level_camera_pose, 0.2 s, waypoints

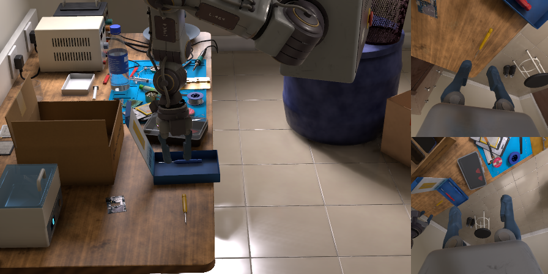R -88 608 1683, 0 100 0, 30 0 95, 72. L -79 799 1320, 5 98 -17, 96 0 28, 28. Base. Camera 1689, -1 50 87, 100 2 0
R478652671500600500530500595072 L480700580505598483596500528028 B500500500

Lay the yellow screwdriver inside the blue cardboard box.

L483714578502598479599500512028
